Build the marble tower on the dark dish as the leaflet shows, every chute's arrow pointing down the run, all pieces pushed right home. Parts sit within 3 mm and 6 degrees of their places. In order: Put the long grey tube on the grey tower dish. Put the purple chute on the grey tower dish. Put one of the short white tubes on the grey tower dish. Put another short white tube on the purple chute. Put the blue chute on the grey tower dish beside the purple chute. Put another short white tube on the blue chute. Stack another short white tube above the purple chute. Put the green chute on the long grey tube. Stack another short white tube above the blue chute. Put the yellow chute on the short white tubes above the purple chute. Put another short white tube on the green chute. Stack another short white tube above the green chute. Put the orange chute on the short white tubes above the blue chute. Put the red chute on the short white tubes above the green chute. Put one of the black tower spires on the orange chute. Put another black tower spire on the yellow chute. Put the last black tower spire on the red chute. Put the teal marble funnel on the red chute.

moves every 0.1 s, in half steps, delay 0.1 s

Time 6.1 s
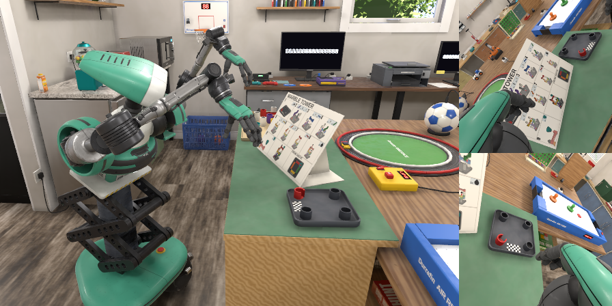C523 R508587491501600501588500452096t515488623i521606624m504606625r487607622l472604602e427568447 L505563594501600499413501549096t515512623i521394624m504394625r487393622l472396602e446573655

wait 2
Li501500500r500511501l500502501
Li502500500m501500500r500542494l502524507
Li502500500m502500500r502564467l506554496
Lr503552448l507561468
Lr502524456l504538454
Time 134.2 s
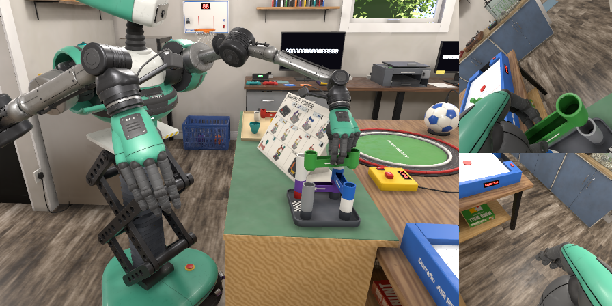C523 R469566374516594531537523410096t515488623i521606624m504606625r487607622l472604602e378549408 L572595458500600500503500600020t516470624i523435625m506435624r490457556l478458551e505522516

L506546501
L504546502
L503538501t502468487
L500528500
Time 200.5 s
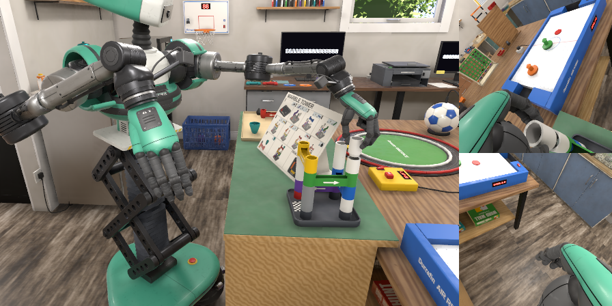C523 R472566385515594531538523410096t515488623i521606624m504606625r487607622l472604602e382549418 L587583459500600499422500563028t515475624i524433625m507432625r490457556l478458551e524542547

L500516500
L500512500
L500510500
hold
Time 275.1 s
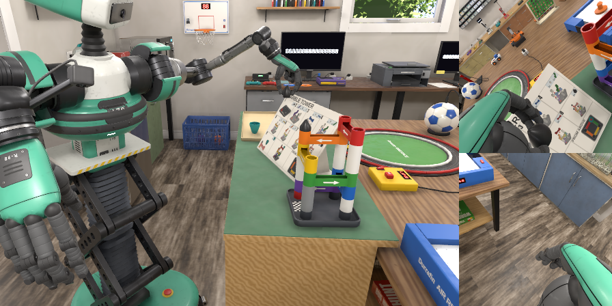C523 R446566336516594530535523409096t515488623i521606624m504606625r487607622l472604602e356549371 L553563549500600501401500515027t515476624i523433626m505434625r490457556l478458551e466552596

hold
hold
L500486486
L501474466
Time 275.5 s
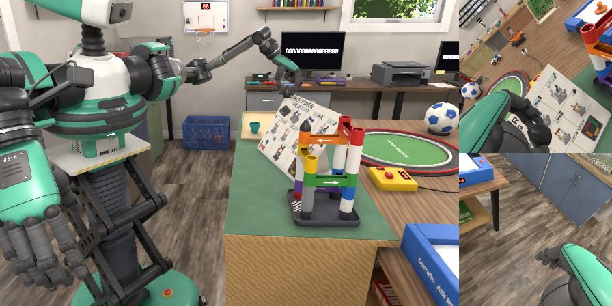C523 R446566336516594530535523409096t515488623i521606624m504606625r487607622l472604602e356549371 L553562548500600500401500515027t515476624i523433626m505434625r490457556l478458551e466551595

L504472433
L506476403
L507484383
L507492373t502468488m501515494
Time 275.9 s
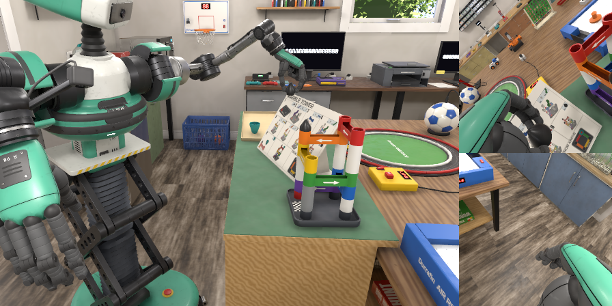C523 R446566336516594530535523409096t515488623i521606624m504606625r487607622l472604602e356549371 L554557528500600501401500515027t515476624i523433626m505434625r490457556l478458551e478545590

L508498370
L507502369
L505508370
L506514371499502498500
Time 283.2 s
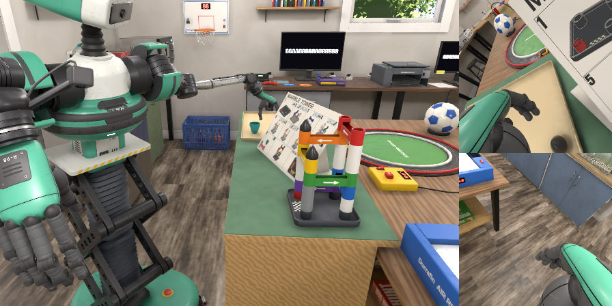C523 R446566336516594530535523409096t515488623i521606624m504606625r487607622l472604602e356550371 L546619642500600501402500481063t515492624i523414626m506414625r490460566l478461559e451568596

L500544512502498499500
hold
hold
L499498498
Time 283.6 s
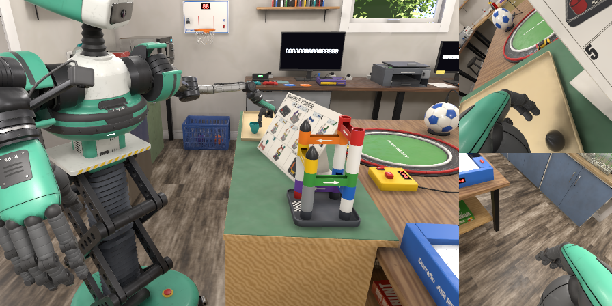C523 R446566336516594530535523409096t515488623i521606624m504606625r487607622l472604602e356550371 L546624644500600502402500480063t515492624i523414626m506414625r490460566l478461559e452570595

L500500500
hold
L500510500t500494500i500504500m500506500
L500530500t500488500i500510500m500511500
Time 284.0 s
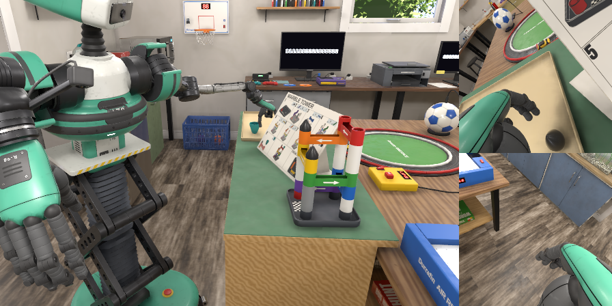C523 R446566336516594530535523409096t515488623i521606624m504606625r487607622l472604602e356550371 L546625644500600502402500480062t515491624i523415626m506415625r490460566l478461559e453570595

L500544500t500488500i500510500m500512500
L503548501500502500500t500489500i500511500m500512500
L503544501t500490500i500513500m500512500
L500534500t500491500i500512500m500505500
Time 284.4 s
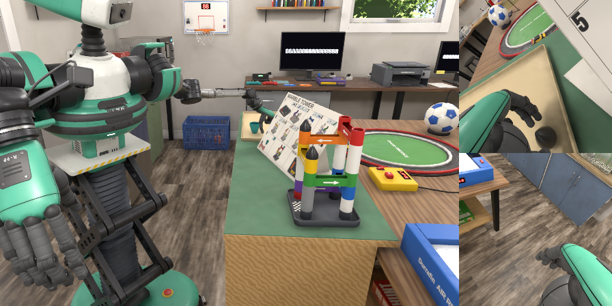C523 R446566336516594530535523409096t515488623i521606624m504606625r487607622l472604602e356550371 L547635644500600501402500481032t515477624i523429626m506431626r490460566l478461559e456573593

L499522498t500497500i500507500m500505500
L497514499t501493498i500503498m500504498
L498510501t502491498r500500499l501500499
Lt502490498m500505498r500500498l501500498
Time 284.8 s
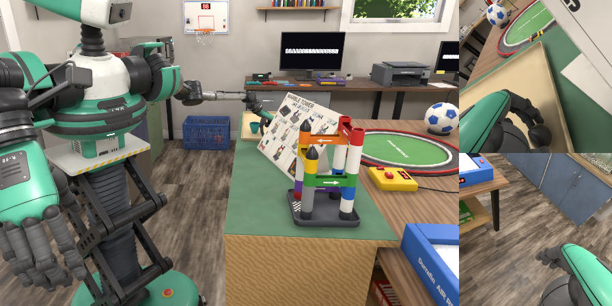C523 R446566336516594530535523409096t515488623i521606624m504606625r487607622l472604602e356550371 L547638644500600502402500481029t514477624i524433625m506433625r490460566l479461559e457574592

Lt502489497i499504499r500500497
Lt501488497m500506498l500499498
Lt501487497i499505499r500499498
L498494501
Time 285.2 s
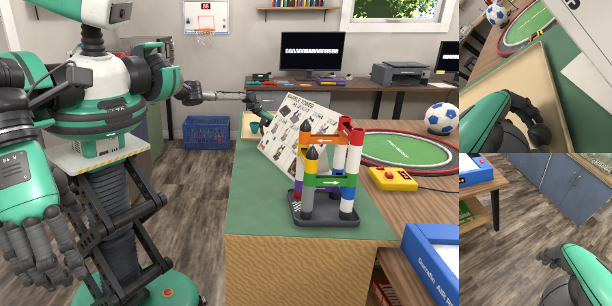C523 R446566336516594530535523409096t515488623i521606624m504606625r487607622l472604602e356550371 L547638644500600502402500481029t515476624i524432625m506433625r490460563l479460556e457574592

L498474501t502485497i499507499m500508498r500499499l500500499
L501444497t502484496r500500499
L502414492t502483496i499508498m500509497
L503392486t501482496i499509498r500500499l500500499e475472516
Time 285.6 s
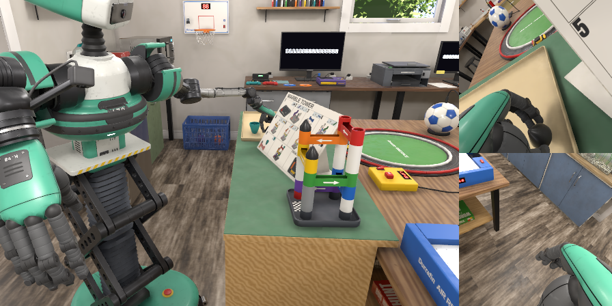C523 R446566336516594530535523409096t515488623i521606624m504606625r487607622l472604602e356550371 L547627643500600502402501481029t516476624i524432625m506433625r490459561l479460556e453570595

L505378482t501481495m500510496e481470515
L506374480t501480494i499509497r500499499
L507374478t501479494i498510497m500511496
L507372478t501478494i498511497r499499499l500500499
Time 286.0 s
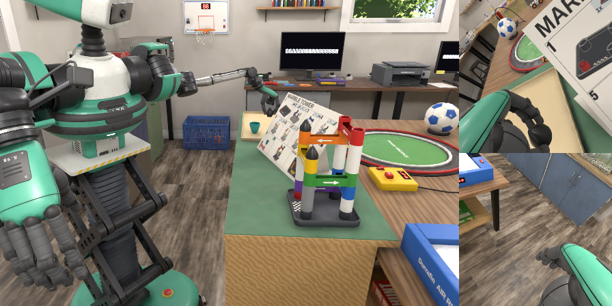C523 R446566336516594530535523409096t515488623i521606624m504606625r487607622l472604602e356550371 L548600639501600502402501481028t515476624i524433625m506433625r490458560l478460555e450563598

L505372478t502477493m500512495
L507376471t502475492r500500499e518468502
L511382462
L518402440t502473492i498513497m499514495r500500499
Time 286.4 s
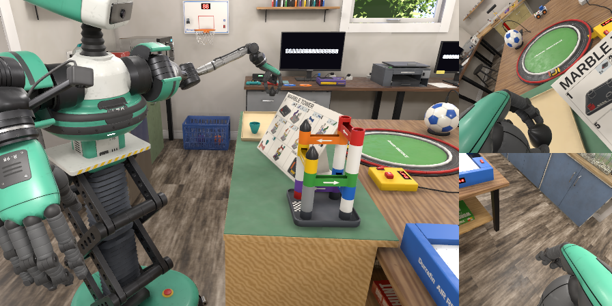C523 R446566336516594530535523409096t515488623i521606624m504606625r487607622l472604602e356550371 L550573632501600501402501481028t515475624i524433625m506433625r490458559l478460554e453555599

L526432409
L531456386t502472490i498514495m499515494l501499499
L531470379t503471490i498515495r500500499
L531478379t503470489m500516493
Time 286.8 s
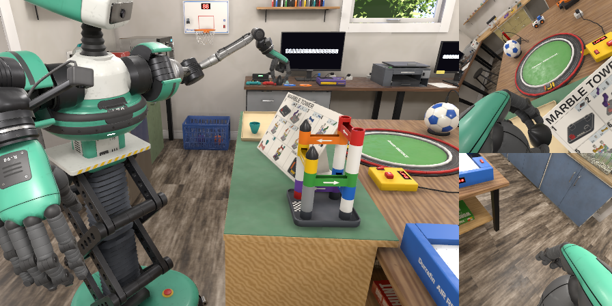C523 R446566336516594530535523409096t515488623i521606624m504606625r487607622l472604602e356550371 L556562609501600501402501481027t515475624i524433625m505433625r490458559l479459553e457551599

L532480378t503469488i498515495l500500499e536492489
L532480378t503468488i498516495m500517493r500499499
L534482377t503467487
L534484377
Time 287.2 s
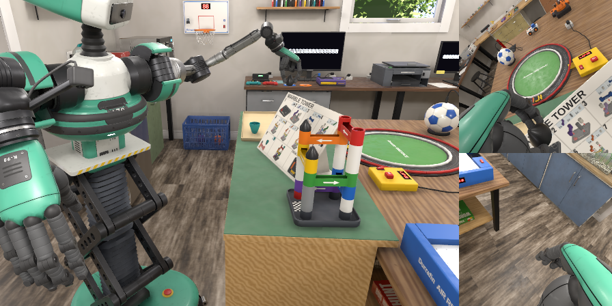C523 R446566336516594530535523409096t515488623i521606624m504606625r487607622l472604602e356550371 L564558582501600501402501481027t515475624i524433625m506433625r490457558l478459552e466548596

L532486378t503465486i497518494m500518492r500500499
L532486378
L532486378499500498500t504463485i497519494m499519492l500499499
L532488378
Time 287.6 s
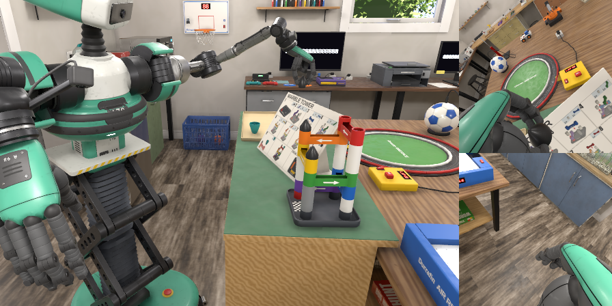C523 R446566336516594530535523409096t515488623i521606624m504606625r487607622l472604602e356550371 L571556555500600500402500481027t515475624i524433625m507433625r490458557l478459552e479542589

L532488378
L531488376t503465486i497518494m500518492r500499499
L531490376t503466486i498517494
Re500498500 L532492378t503467487e559470423
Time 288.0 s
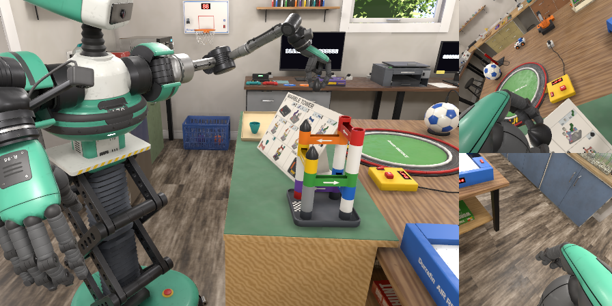C523 R446566336516594530535523409096t515488623i521606624m504606625r487607622l472604602e356550371 L578554527500600500402500482027t515475624i524433625m506433625r490457556l478458551e494537576

L532492378i498516495m500517493
L531490379
L530496382
L527494399t503468488
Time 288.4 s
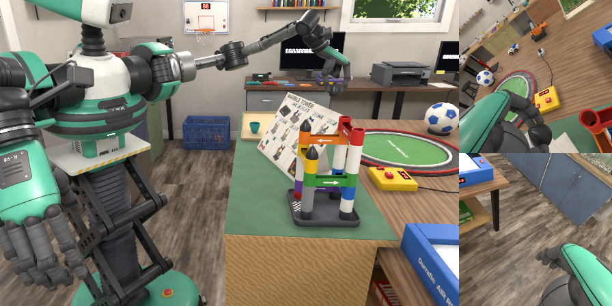C523 R446566336516594530535523409096t515488623i521606624m504606625r487607622l472604602e356550371 L585553500500600499402500482027t515475624i524433625m507433625r490457556l478458551e505531556

L521496419
L513498451t503469488
L504498481
Li497515495m499516493
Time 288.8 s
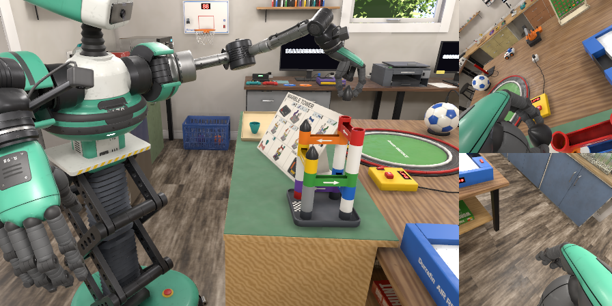C523 R446566336516594530535523409096t515488623i521606624m504606625r487607622l472604602e356550371 L588552488500600500402500482027t515475624i524433625m507433625r490457556l478458551e508530545

L499498503
Lt503467487i497516495m498517493
L503510501t504465486i497518494m498519492
L503530501502500499500t504464485
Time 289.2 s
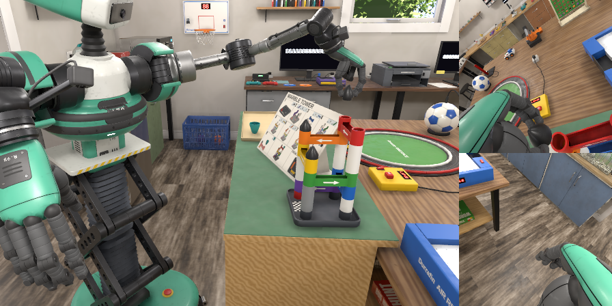C523 R446566336516594530535523409096t515488623i521606624m504606625r487607622l472604602e356550371 L588553488500600499402500482027t515475624i523433625m505433625r490457556l478458551e508530545

L501546502t504465486e500506512
L501550502502498499500i498517494m501518492e499510510
L501542502
L500534500t503466487
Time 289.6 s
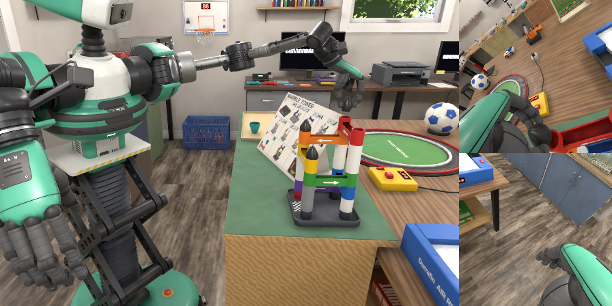C523 R446566336516594530535523409096t515488623i521606624m504606625r487607622l472604602e356550371 L588563489501600501402501481027t515475624i523433625m506433625r490457556l478458551e508533547

L500526500
L498520501t503467487i498516495m499517493
L498514501
L500512500
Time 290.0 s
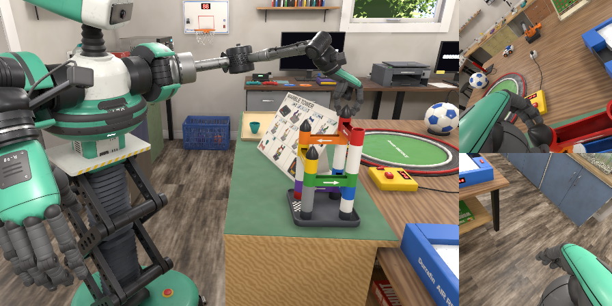C523 R446566336516594530535523409096t515488623i521606624m504606625r487607622l472604602e356550371 L588568489501600501402501481027t515475624i524433625m506433625r490457556l478458551e508535548

L500508500
hold
hold
L500506500501500502500
Lt502468488
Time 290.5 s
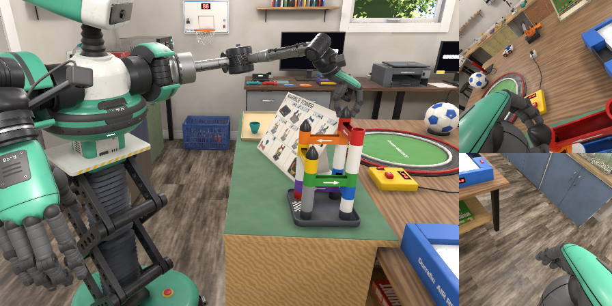C523 R446566336516594530535523409096t515488623i521606624m504606625r487607622l472604602e356550371 L588568489501600501402501481027t515475624i524433625m505433625r490457556l478458551e508535548

hold
L500504500t501483496i499508498m500509497
Lt501500500i500500501m500501500
L500502500t500501500i500499500m500499500
Lt500501500i500498500m500498500
L500500500t500501500m500498500
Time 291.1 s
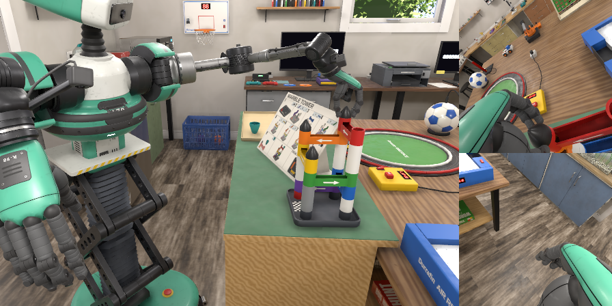C523 R446566336516594530535523409096t515488623i521606624m504606625r487607622l472604602e356550371 L588568489501600501402501481031t515477624i524431626m505432625r490457556l478458551e508535548

L500496500t500502500i500497500m500498500
L497490509500498500500t500508500i500492500m500492500r500502503l501502502
L492484524500496500500t500512500i500487500m501487500r500501503l500501503
L484480549500490500500t500515500i500484500m501484500r500502506l501502506
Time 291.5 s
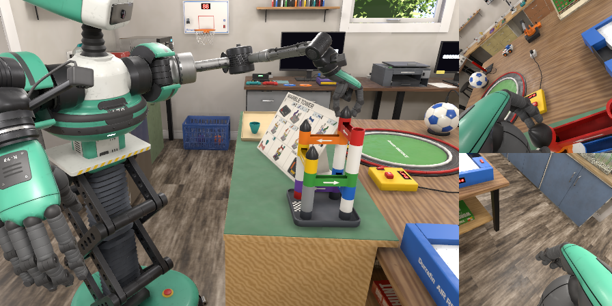C523 R446566336516594530535523409096t515488623i521606624m504606625r487607622l472604602e356550371 L588567490501600501402501480041t515482624i524425626m505426626r490458558l478459552e507534549

L475482579500482500500t500516500i500483500m501483500
L466488601498476501500i500489500r500500504l500500503
L463492615498474501500t500506500r500500502l500500502
L462494621500472500500r500500502l500500502
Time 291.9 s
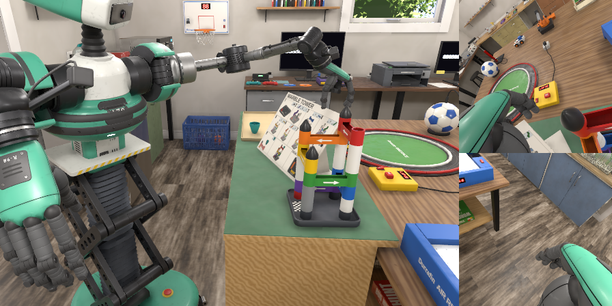C523 R446566336516594531535523409096t515488623i521606624m504606625r487607622l472604602e356550371 L582564508501600500406501466077t515499624i524407626m506407626r490459563l478460557e501536564

L460498622501472502500
L460502622501472502500r500500502
L460504622501472502500r500501501
L460504622501472502500r500501501
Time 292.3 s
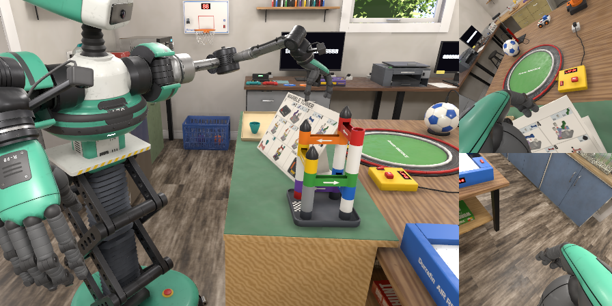C523 R446566336516594531535523409096t515488623i521606624m504606625r487607622l472604602e356550371 L574564534501600501415501447078t515500624i524407626m506407626r490459565l478461559e490540580

L460506622501472502500
L460506622499472503500
L459508620498472501500e442520543
L459508620500472500500e443524537
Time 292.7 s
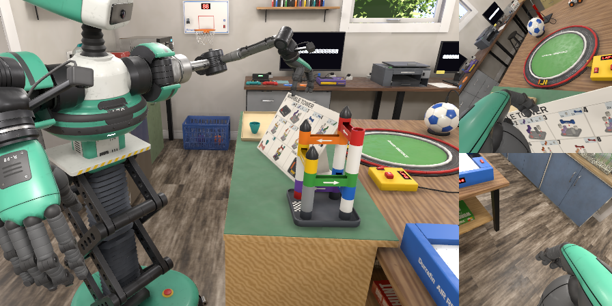C523 R446566336516594530535523409096t515488623i521606624m504606625r487607622l472604602e356550371 L565565561500600501428501431078t515500624i524407626m506407626r490460566l478461559e477543591

L461510619501472502500e446522531
L462510621501472502500e445514526
L462514621501472502500e446516524
L461512619500474500500
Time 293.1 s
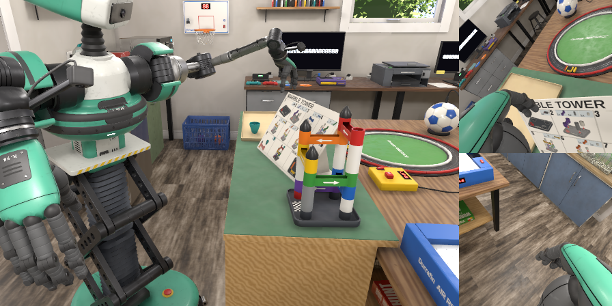C523 R446566336516594530535523409096t515488623i521606624m504606625r487607622l472604602e356550371 L557567588500600501444501417078t515500624i524407626m506407626r490460566l478461559e465547597

L461512619500472500500
L462526613501474502500
L467552603503476501500
L469572595502478499500e465520509
